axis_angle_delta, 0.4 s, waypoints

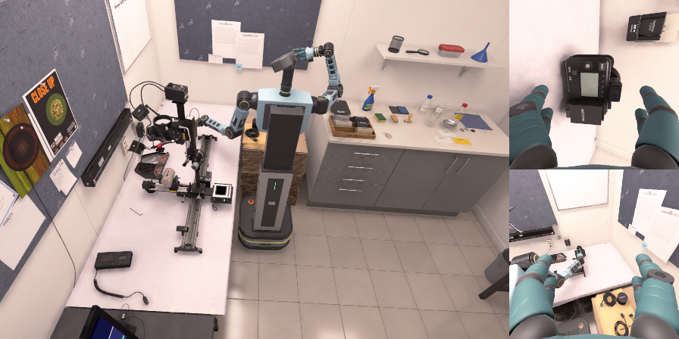R 339 -61 704, 24 91 -34, 96 -28 -7, 112, tips 19 -66 131, 19 66 131, -19 66 131, -19 -66 131. L 327 708 94, 3 92 -39, 1 39 92, 112, tips 19 70 129, 19 -70 129, -19 -70 129, -19 70 129. Base. Camera -1540 275 1461, 73 -7 -68, -1 -100 8

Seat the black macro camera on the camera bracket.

right position: 0.0 0.0 0.0; rotation: 0.44 -0.90 -0.05 0.1
left position: -0.1 5.7 -2.0; thumb: 0.0 0.0 0.0; index: 0.0 0.0 0.0; middle: 0.0 0.0 0.0; ring: 0.0 0.0 0.0
base: 0.0 0.0 0.0
